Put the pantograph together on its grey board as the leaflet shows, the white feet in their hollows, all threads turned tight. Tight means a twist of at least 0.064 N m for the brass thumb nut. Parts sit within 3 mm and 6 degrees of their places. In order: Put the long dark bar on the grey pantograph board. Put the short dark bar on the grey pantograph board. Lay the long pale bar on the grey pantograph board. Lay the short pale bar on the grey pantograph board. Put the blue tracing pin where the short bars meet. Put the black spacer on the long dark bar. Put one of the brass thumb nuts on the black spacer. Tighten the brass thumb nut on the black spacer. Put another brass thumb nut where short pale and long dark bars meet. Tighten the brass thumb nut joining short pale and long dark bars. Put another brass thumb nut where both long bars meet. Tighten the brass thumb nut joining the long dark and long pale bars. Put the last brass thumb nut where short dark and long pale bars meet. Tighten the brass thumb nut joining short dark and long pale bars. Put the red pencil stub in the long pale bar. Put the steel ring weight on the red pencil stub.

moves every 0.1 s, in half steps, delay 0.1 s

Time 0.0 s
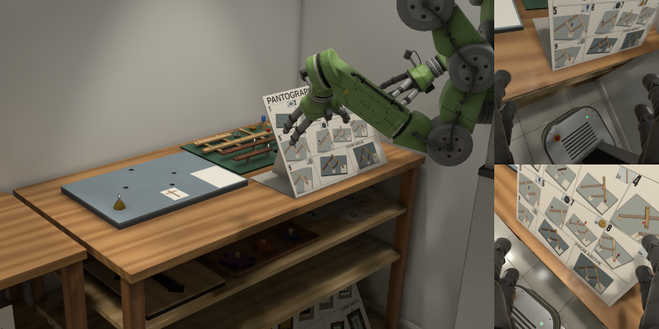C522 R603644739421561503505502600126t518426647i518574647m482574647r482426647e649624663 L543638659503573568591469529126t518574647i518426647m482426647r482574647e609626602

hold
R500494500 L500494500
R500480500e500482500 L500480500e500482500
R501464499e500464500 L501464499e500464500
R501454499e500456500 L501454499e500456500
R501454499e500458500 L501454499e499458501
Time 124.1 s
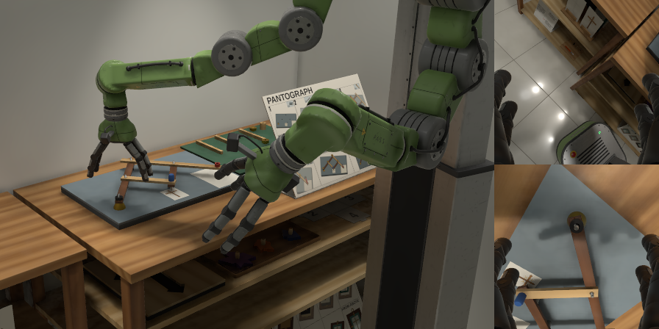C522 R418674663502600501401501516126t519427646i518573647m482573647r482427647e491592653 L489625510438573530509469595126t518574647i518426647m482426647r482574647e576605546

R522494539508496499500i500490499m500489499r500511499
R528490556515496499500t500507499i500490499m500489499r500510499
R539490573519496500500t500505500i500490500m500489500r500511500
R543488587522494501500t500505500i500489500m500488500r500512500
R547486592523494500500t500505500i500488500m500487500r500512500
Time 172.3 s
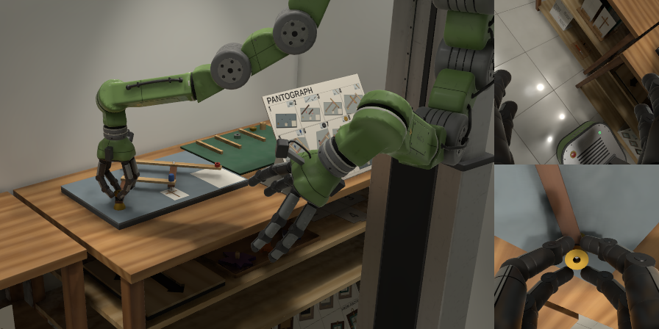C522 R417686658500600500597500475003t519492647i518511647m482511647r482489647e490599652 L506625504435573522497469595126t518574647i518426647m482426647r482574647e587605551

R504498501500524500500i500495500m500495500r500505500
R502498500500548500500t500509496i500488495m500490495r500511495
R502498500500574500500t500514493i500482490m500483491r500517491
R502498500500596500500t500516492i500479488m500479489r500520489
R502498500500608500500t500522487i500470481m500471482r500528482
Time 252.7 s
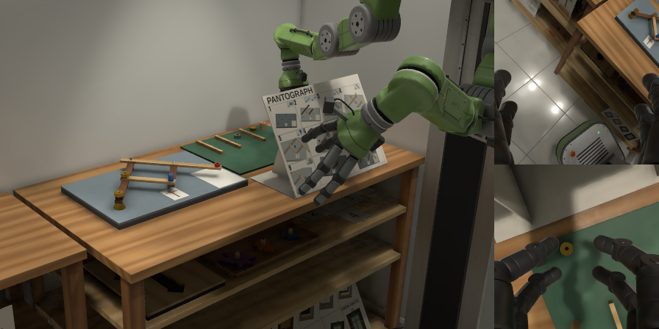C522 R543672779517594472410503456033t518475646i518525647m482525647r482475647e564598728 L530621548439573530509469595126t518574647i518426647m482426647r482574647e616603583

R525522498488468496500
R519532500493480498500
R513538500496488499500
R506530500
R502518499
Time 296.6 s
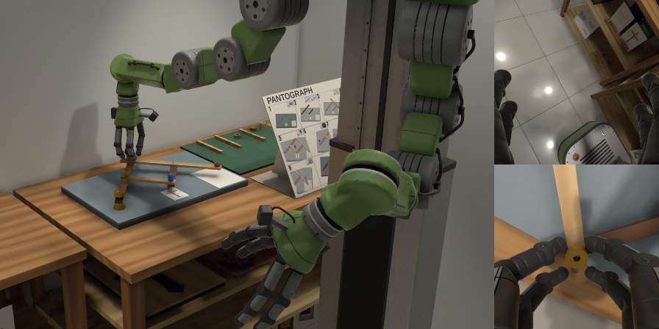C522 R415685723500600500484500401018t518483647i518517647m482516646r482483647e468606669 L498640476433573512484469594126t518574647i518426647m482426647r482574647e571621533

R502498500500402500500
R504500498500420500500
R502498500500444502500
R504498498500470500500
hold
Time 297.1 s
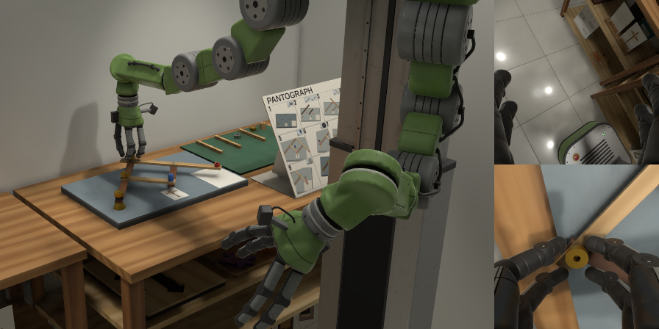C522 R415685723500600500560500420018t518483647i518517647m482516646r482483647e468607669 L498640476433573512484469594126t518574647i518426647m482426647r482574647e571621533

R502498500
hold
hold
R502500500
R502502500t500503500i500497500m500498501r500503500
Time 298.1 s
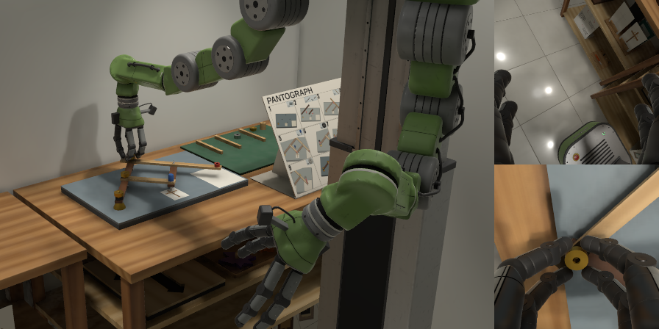C522 R415685723500600500563500422005t518490647i518511647m482512647r482488647e467607669 L498640476433573512484469594126t518574647i518426647m482426647r482574647e571621533

Rt500505500i500495500m500494500r500505500
R502498500i500495500r500505500
Rt500510495i500486494m500485493r500514494
Rt500520489i500473485m500473484r500526485
R502498500500504502500t500522487i500470481m500469480r500529481
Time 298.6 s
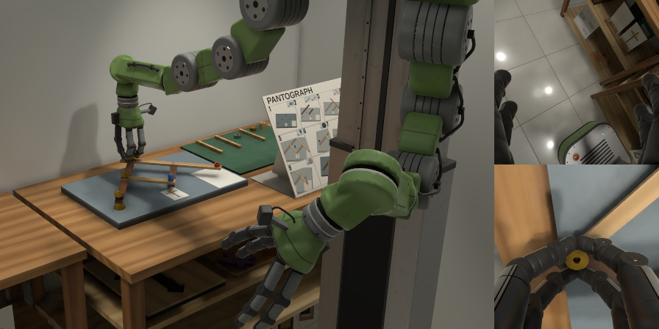C522 R415685723500600500563500422000t518495647i518506647m482506647r482494647e467607669 L498640476433573512484469594126t518574647i518426647m482426647r482574647e571621533

R502498500500522502500t500523486i500467478m500467478r500531479
R502496500500546500500t500518490i500474484m500473484r500525485
R502496500500576500500
R502498500500598500500t500519489i500472483m500472483r500526484
R504498500500608500500t500522487i500469480m500469480r500529481
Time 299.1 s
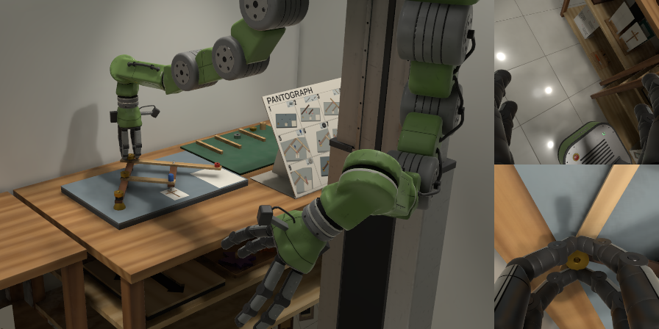C522 R415685723500600500524500403000t519496646i518506646m482505647r482495646e467607669 L498640476433573512484469594126t518574647i518426647m482426647r482574647e571621533

R504496500500610500500t500524485i500466477m500466476r500532478
R502498500500610500500t500525484i500465476m500465475r500534477
R502498500500608500500
R502496500500608500500
R502498500500610500500r500533477
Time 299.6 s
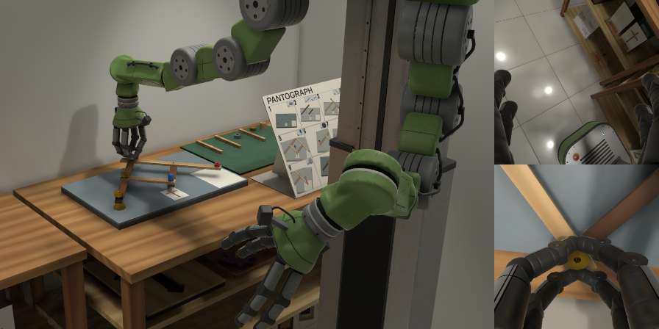C522 R415686723500600500429500430000t519496646i518506646m482505646r482496646e467604670 L498640476433573512484469594126t518574647i518426647m482426647r482574647e571621533

R502496500500610500500
R502496500500610502500
R502498500500610502500e500496500
R504498500500608500500e502506500
R504496500500610500500
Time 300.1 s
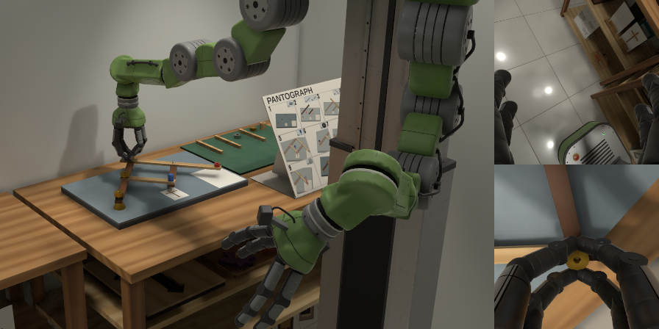C522 R415686723500600500403500526000t519496646i518506646m482505646r482495646e466601670 L498640476433573512484469594126t518574647i518426647m482426647r482574647e571621533

R502496500500610500500e498498502 Le500498500
R502496500500608500500
R502498500500608500500
R502498500500610502500
R502496500500610502500
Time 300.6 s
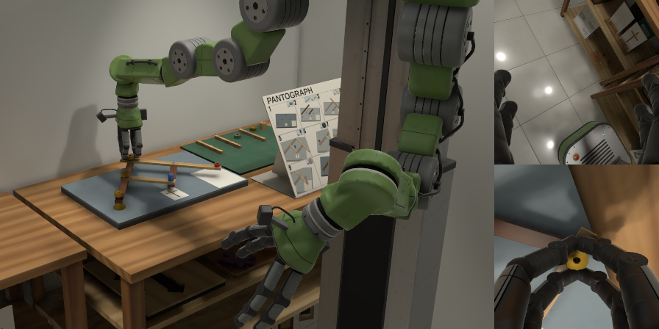C522 R414686723500600500473500596000t519496646i518506646m482505646r482495646e466600671 L498640476433573512484469594126t518574647i518426647m482426647r482574647e571621533

R504496500500608500500
R504498500500610500500
R502498500500610500500
R502498500500606500500
R502496500500586500500
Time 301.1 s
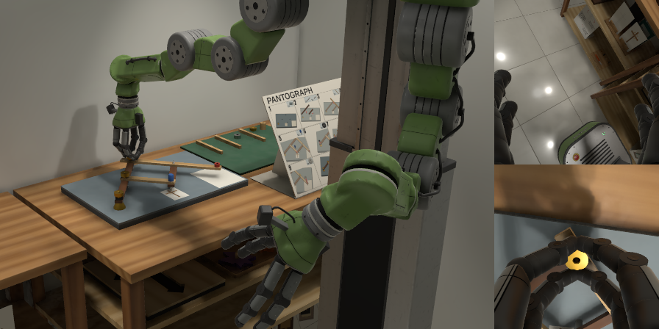C522 R415686723500600500569500572000t519496646i518506646m482505646r482495646e465595672 L498640476433573512484469594126t518574647i518426647m482426647r482574647e571621533

R504496500500562500500t500524485m500465476r500533478
R504498500500532500500t500516490i500475484m500475484r500523485
R502498500500510500500t500500497i500495495m500495495r500504496
Rt499488501i500509500m500510500r500489501
Rt499488501i500511501m500512501r500488501
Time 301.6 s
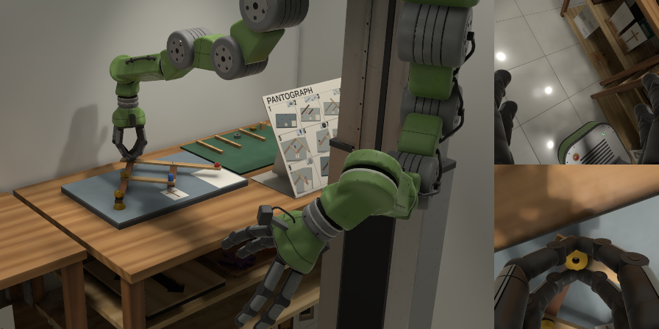C522 R415686723500600500592500540000t519494645i518506645m482506646r482494645e465594672 L498640476433573512484469594126t518574647i518426647m482426647r482574647e571621533

hold
Ri500506501m500506501
hold
R504498500500498500500
R504498500500484500500
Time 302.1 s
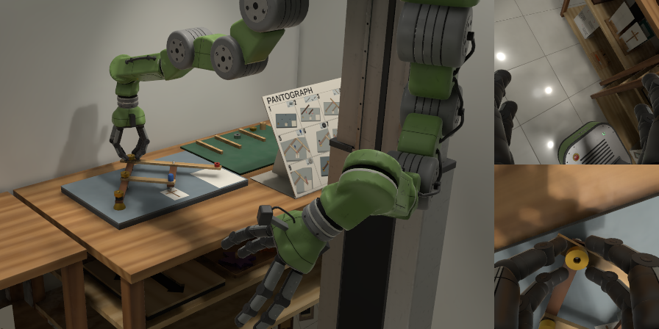C522 R414685723500600500591500541017t518483647i518516647m482517647r482483646e465594672 L498640476433573512484469594126t518574647i518426647m482426647r482574647e571621533

R504496500500466500500
R502498498500438500500
R502498500500412502500
R502498500500400502500
R502496500500398500500
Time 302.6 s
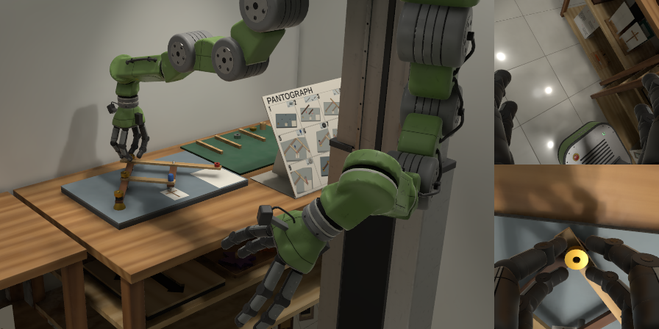C522 R415685723500600500556500583017t518483647i518517647m482517647r482483647e465596671 L498640476433573512484469594126t518574647i518426647m482426647r482574647e571621533

R502498498500398500500
R502498500500398500500
R504498500500398500500
R502498500500400500500
R504498500500398500500
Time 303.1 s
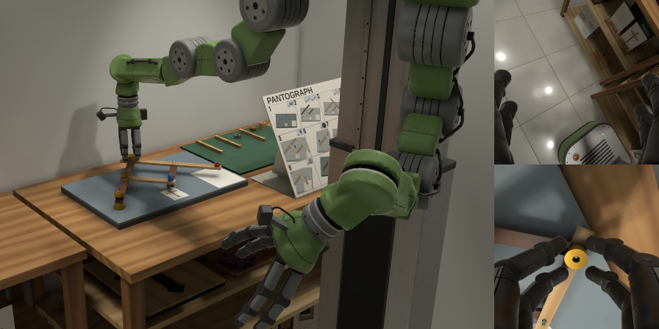C522 R415685723500600500464500593017t518483647i518517647m482517647r482483647e466599671 L498640476433573512484469594126t518574647i518426647m482426647r482574647e571621533

R502496500500398500500
R502498500500398500500
R502500500500398500500
R502498500500398500500
R504498500500400500500
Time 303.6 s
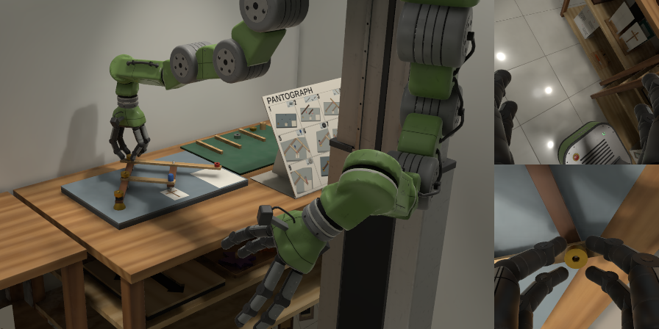C522 R415685723500600500403500523017t518483647i518517647m482517647r482483647e467602670 L498640476433573512484469594126t518574647i518426647m482426647r482574647e571621533

R502498500500400500500
R502500498500398500500
R502498500500398500500
R504498500500398500500
R504498500500398500500
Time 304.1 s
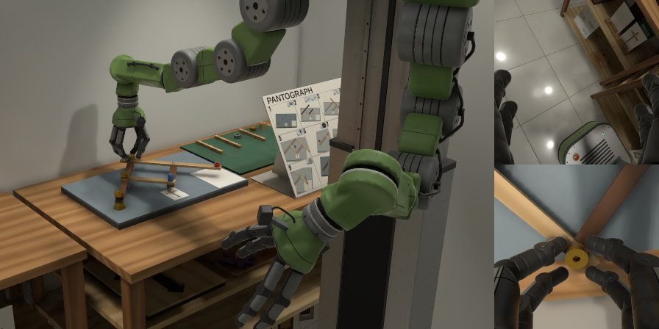C522 R415685723500600500426500433017t518483647i518517647m482517647r482483647e467605669 L498640476433573512484469594126t518574647i518426647m482426647r482574647e571621533

R502498500500398500500
R502498500500400500500
R502496500500398500500
R502498500500398500500
R502498500500402500500
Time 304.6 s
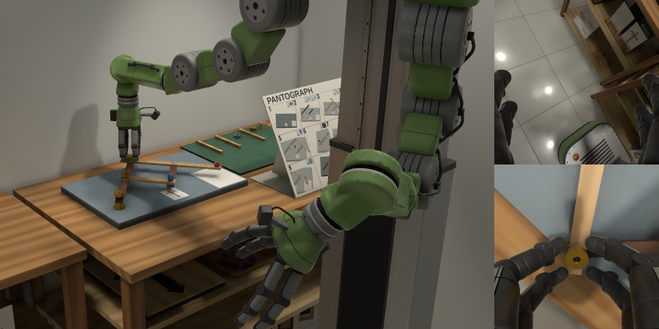C522 R415685723500600500513500401017t518483647i518517647m482517647r482483647e467607669 L498640476433573512484469594126t518574647i518426647m482426647r482574647e571621533

R504498498500420500500
R502496500500442500500
R502498500500468500500
R502498500
hold
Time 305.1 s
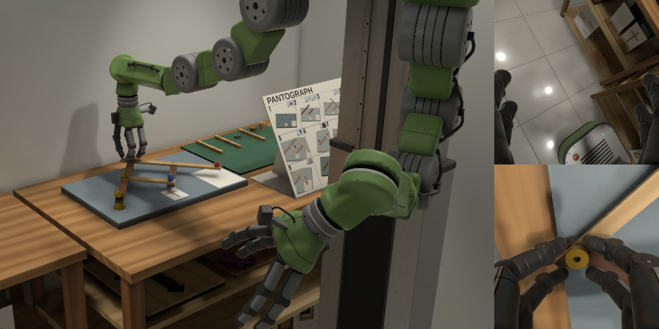C522 R415685723500600500564500423017t518483647i518517647m482517647r482483647e467608669 L498640476433573512484469594126t518574647i518426647m482426647r482574647e571621533

hold
R502500500
Rt500503500i500497500m500497500r500503500
R504500498t500506500i500495500m500494500r500505500
Ri500495500
R502498500t500506500i500495500m500494500r500505500
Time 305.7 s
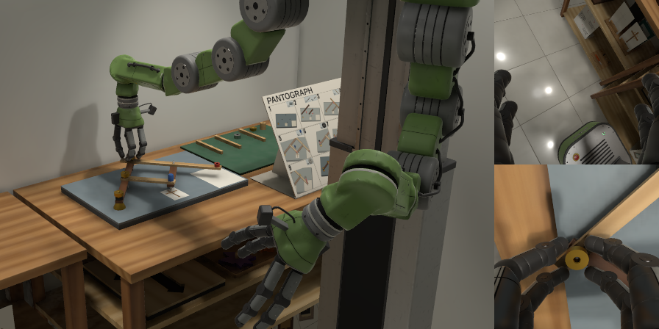C522 R415686723500600500563500423013t518486647i518515647m482515647r482485647e468608669 L498640476433573512484469594126t518574647i518426647m482426647r482574647e571621533

Rt500506500i500495500m500494500r500505500
Rt500505500i500495500m500494500r500505500
R502498500500504502500t500505500i500495500m500494500r500505500
R502498500500524502500i500495500r500505500
R504498498500548500500t500506497i500493497m500492496r500507497
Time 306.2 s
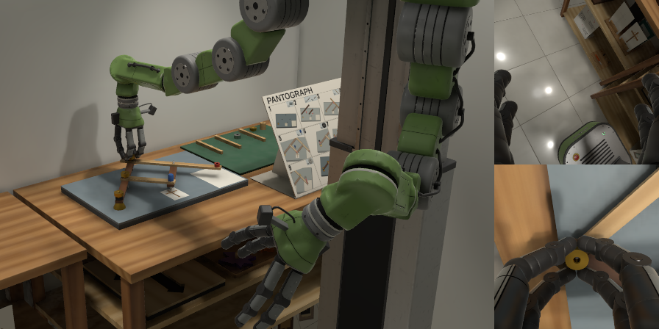C522 R415686723500600500562500422000t518493647i518508647m482507647r482492647e468608669 L498640476433573512484469594126t518574647i518426647m482426647r482574647e571621533

R504498498500576500500t500513494i500483492m500482491r500516492
R502498500500596500500t500516491i500478488m500477487r500521488
R502498500500606500500t500523486i500469480m500468479r500530481
R502496500500608500500t500525485i500466477m500465476r500533478
R502496500500610500500t500525484i500465476m500464475r500534477
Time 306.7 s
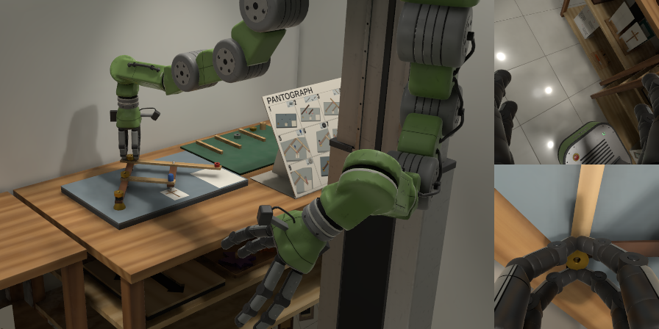C522 R415686723500600500493500400000t518496646i518506646m482505647r482495646e468607669 L498640476433573512484469594126t518574647i518426647m482426647r482574647e571621533

R502496500500610500500
R502498500500610500500
R502498500500608502500
R502496500500608502500
R504496500500608500500
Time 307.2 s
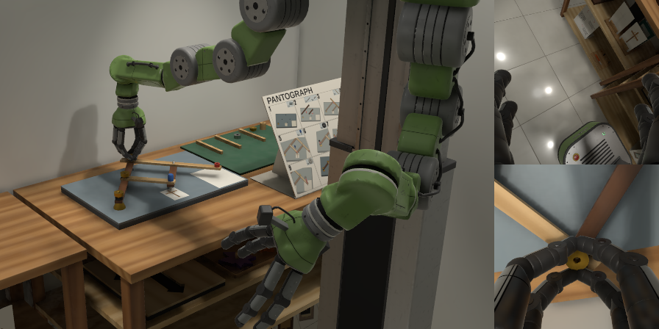C522 R415686723500600500411500455000t518496646i518506646m482504646r482495646e467604670 L498640476433573512484469594126t518574647i518426647m482426647r482574647e571621533

R504498500500608500500e498492502
R502498500500610500500e500504500
R502498500500610500500
R502496500500610502500
R502496500500608502500
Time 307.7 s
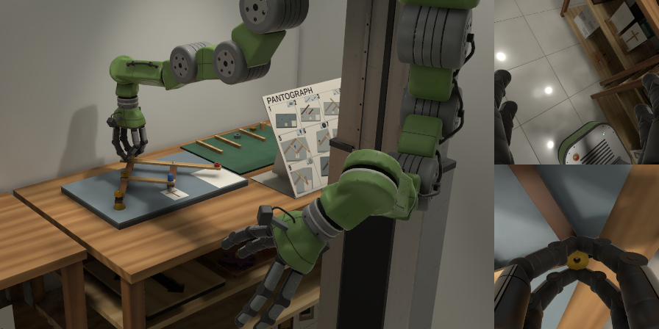C522 R415686723501600500416500554000t518496646i518506646m482504646r482495646e466602670 L498640476433573512484469594126t518574647i518426647m482426647r482574647e571621533

R504498500500608500500m500465475
R502496500500608500500
R502496500500610500500
R502498500500610502500
R504498500500608502500
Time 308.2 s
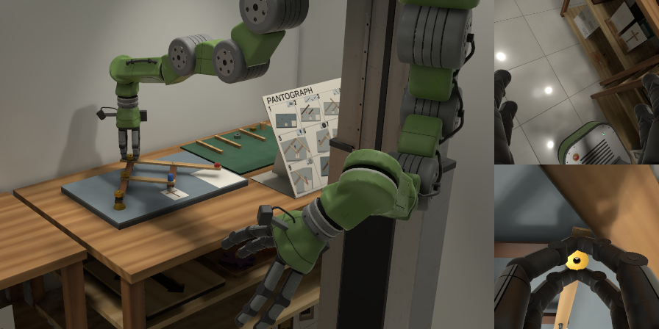C522 R415686723500600500503500600000t518496646i518506646m482504646r482495646e465597671 L498640476433573512484469594126t518574647i518426647m482426647r482574647e571621533

R504498500500608500500
R502496500500606500500
R502496500500586500500
R502498498500562500500m500465476r500532478
R502498500500534500500t500514491i500479486m500478485r500520487
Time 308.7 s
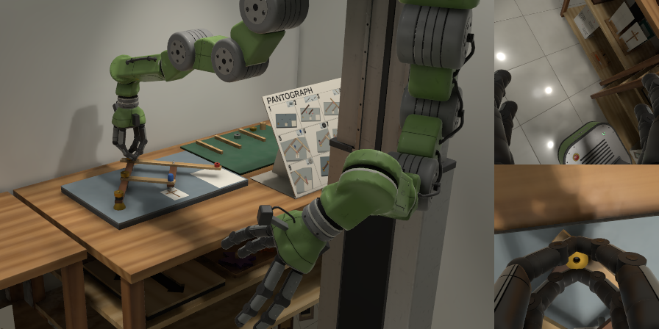C522 R415686723500600500584500555000t518497646i518503645m482503646r482497645e465595672 L498640476433573512484469594126t518574647i518426647m482426647r482574647e571621533

Rt500494498i500502497m500501496r500497498
Rt500481501i500519501m500518500r500480502
Rt500482501i500521502m500519501r500479502
Rt500485502i500519503m500518502
Rt500494500m500509501
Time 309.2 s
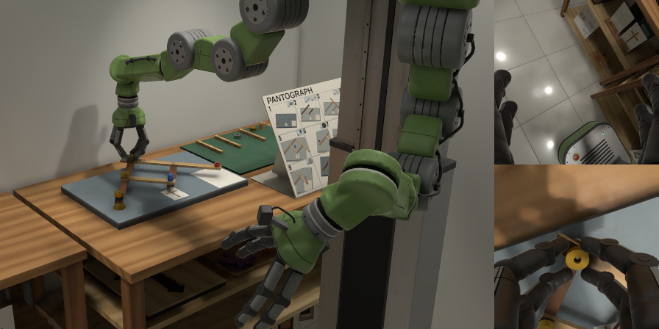C522 R415686723500600500591500542018t518481646i518516646m482516646r482483646e465595672 L498640476433573512484469594126t518574647i518426647m482426647r482574647e571621533

hold
Ri500501500
R504498498500494500500
R506498498500486500500
R508498497500476500500
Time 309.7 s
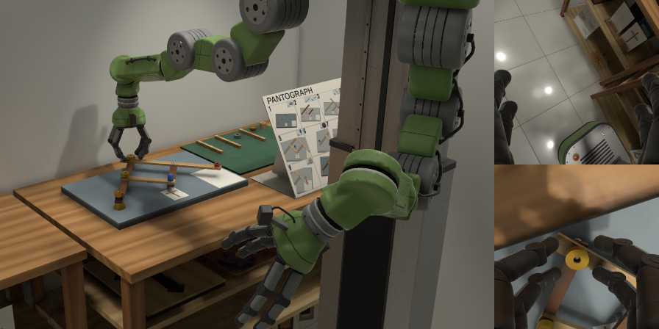C522 R415686723500600500590500543034t518475646i518525647m482525647r482475646e465595672 L498640476433573512484469594126t518574647i518426647m482426647r482574647e571621533

R510498497500468500500
R510498497500464502500
R510498497500464502500
R510498497500464500500
R510498497500462500500
